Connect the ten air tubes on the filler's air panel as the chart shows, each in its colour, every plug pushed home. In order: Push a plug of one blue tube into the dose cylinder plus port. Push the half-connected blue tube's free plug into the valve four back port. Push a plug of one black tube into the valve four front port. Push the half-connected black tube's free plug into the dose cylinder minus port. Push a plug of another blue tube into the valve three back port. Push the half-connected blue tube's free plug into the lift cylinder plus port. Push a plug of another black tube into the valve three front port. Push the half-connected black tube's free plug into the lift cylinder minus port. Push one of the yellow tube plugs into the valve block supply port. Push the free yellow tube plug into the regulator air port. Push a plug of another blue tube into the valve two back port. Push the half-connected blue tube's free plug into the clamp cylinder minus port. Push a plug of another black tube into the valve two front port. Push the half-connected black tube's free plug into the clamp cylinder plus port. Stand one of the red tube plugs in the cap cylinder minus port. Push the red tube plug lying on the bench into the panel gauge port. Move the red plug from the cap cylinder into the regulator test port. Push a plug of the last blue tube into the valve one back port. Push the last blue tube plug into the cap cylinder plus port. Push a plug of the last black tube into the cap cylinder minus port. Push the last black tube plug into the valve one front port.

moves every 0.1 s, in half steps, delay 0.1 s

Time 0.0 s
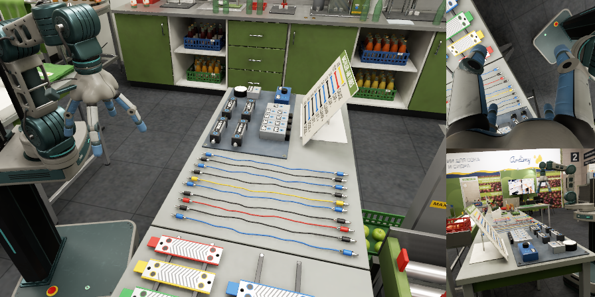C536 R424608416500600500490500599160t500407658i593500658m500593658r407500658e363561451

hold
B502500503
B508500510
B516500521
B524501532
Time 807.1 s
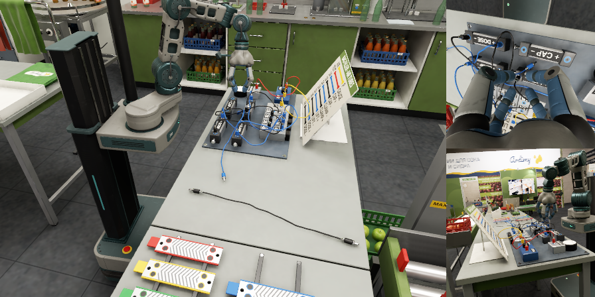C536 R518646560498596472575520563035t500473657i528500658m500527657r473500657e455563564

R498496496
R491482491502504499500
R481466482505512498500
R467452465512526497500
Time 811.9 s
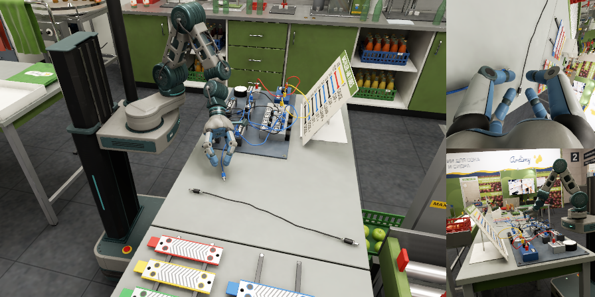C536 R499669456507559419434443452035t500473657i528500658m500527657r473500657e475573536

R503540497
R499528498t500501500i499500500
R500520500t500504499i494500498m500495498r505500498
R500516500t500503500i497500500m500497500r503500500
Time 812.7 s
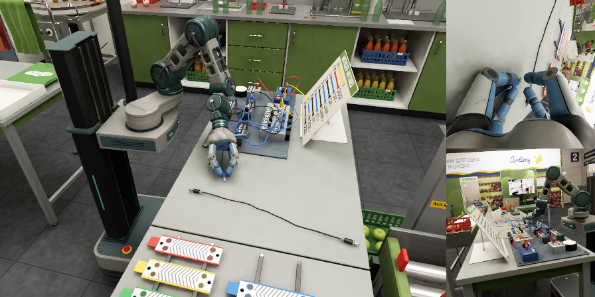C536 R500678455508557418433442453018t500481654i517500654m500518654r481500654e481579533

R496508500r512500495
R496488500m500496498
R496470500m500496499
R500470500t500505498i499500500m500499500r509500496
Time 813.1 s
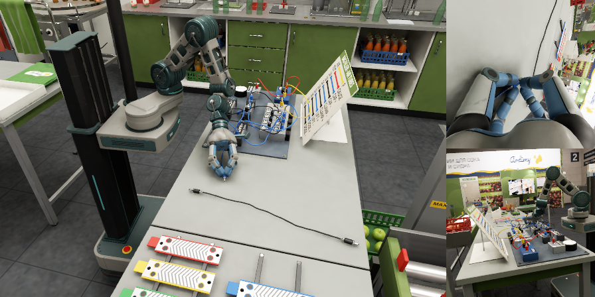C536 R500677455508557418433442453012t500480655i510500651m500511651r482500654e479577534

Rt500502500i505500503m500504503r503500499
R502498499t500501500i506500503m500506503r501500500
Rr501500500
Rt500503499i501500501m500501501r503500499
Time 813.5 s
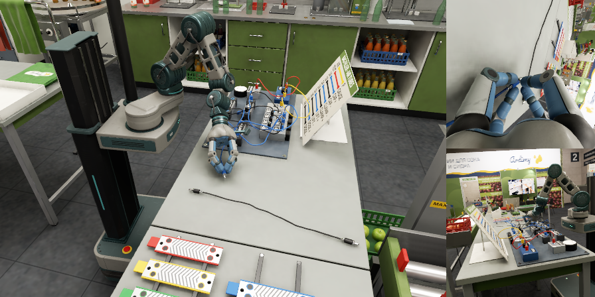C536 R500674455507557418434442453017t500479656i515500653m500515653r481500655e478576534

R500492500
R499468498500498500500
R498442496
R497420493500496500500
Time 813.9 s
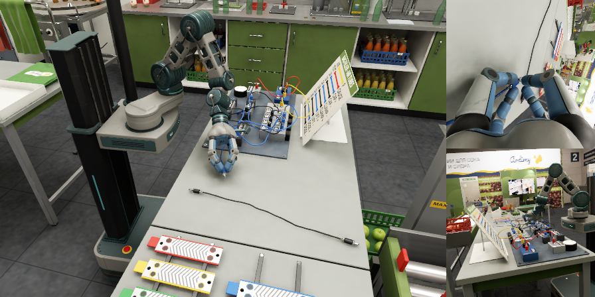C536 R500669455508557418434442453017t500479656i515500654m500515654r481500655e473572537

R498408490500494500500
R496404486500494500500t500504499i498500499m500498499r506500498
R495404485500494500500t500506498i496500498m500496498r508500497
R495404480500494500500t500507497i494500497m500495497r510500495
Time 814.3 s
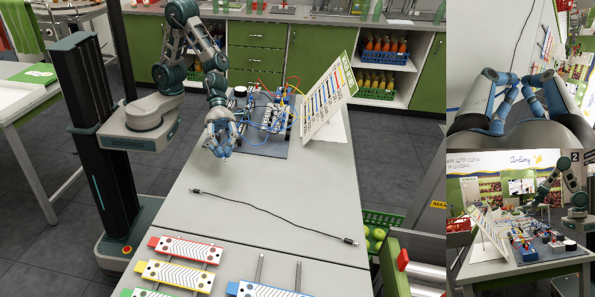C536 R499650453511557419436442450016t500479656i514500654m500514654r482500655e458563545

R496404477500494500500t500508496i494500497m500494497r511500495
R498406472499492498500t500509496i493500497m500493497r512500494
R500408467499490498500t500508496i496500498m500496498r510500495
R501410462498490501500t500505498i501500500m500500501r506500497
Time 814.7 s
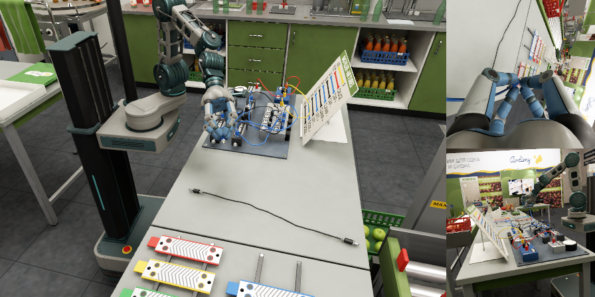C536 R499629448516557419438442447012t500480656i510500652m500511652r483500655e449561551

R501410458498490501500t500503499i504500502m500504502r503500499
R502412455497490499500
R500414452497490499500t500503499r503500499
R499420444499490498500
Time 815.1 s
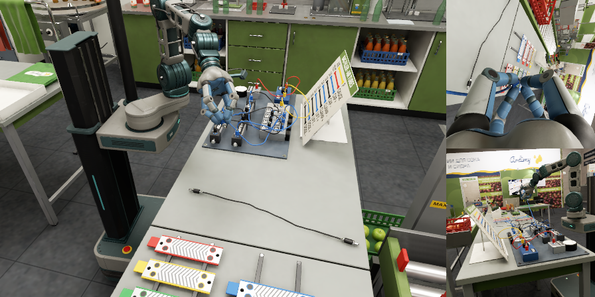C536 R500610439522556420443441443016t500479656i514500654m500514654r482500655e449561551

R498424437499488498500r504500498
R498428433497488499500t500504498i499500499m500499499r505500497
R499432428497488499500t500506497i497500498m500497498r507500496
R500434428499488498500t500506497i494500497m500494497r508500496
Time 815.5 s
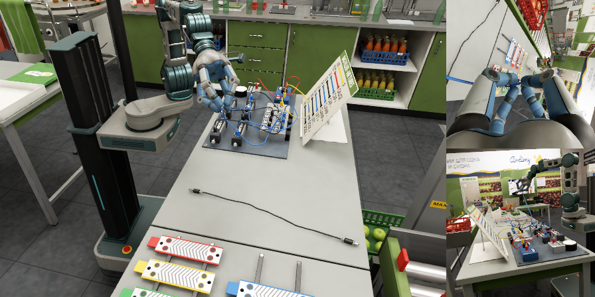C536 R500594426529555422447441439013t500482655i514500653m500514654r485500654e455561542

R501436425499486498500t500505498i493500497m500493497r508500497
R504446430497488499500t500497504i505500505m500504505r495500505
R503472457497492499500t500496504i505500505
R502492486t500498503m500504504r495500504
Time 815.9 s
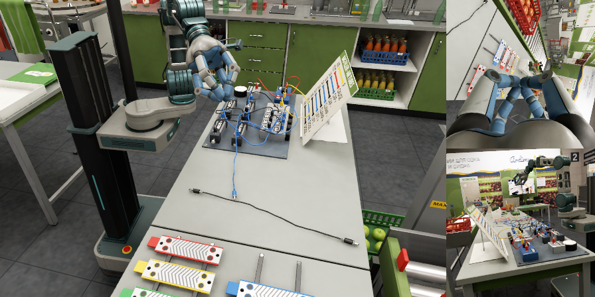C536 R500582411535555424452440435010t500484655i513500654m500513655r487500654e459561528

Rt500502499i498500499m500498499r502500500
Rt500501500i501500501m500500501r500500501
Rt500503499i494500498m500493497r505500498
R500500500t500507497i489500495m500488494r510500495
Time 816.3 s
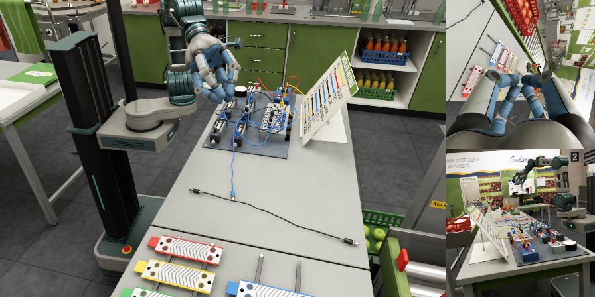C536 R500581410536554424453440435012t500484656i515500656m500515657r485500656e459561528

Rt500500501i502500501m500502501r498500501
Rr496500502
hold
hold
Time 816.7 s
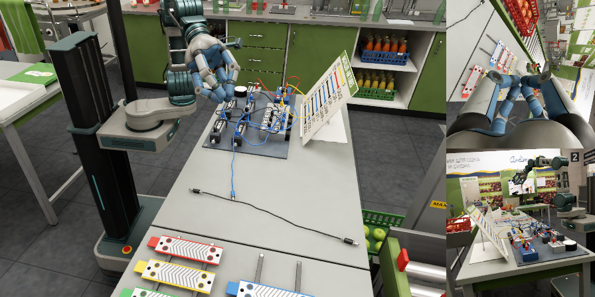C536 R500581410536554424453440435011t500485657i515500657m500515657r485500657e459561528

Rt500499500
hold
R501504506503502501500t500493500i507500500m500507500r493500500
R500516520506506504500
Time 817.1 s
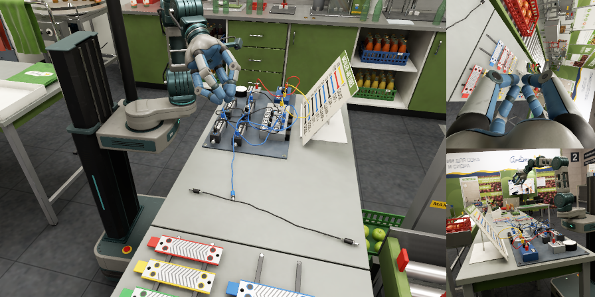C536 R500582411536555424452441435015t500483657i517500657m500517658r483500657e459561528

R500530539511510504500
R499542555518516505500i502500500
R498552569524520509500
R499562577528520509500
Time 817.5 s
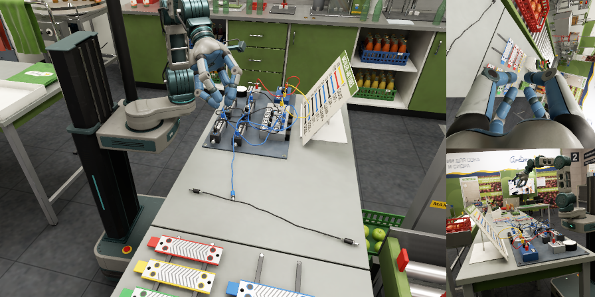C536 R500590422525565428448446433026t500477657i522500657m500523658r477500657e458561535

R499568581531520510500
R497570580533522509500
R498570580535520509500
R498570580536518508500
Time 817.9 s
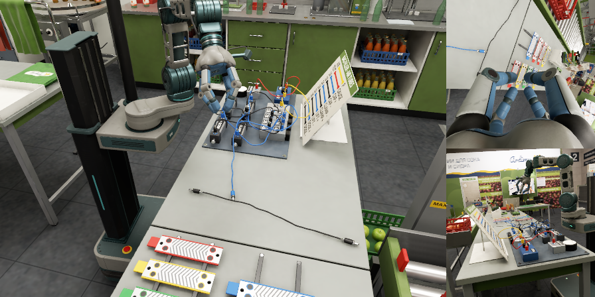C536 R499605439511581442441459430027t500477657i522500657m500523658r477500657e457561539

R497570580537518505500
R497570582539518504500
R498570580539516504500
R499572577538516502500
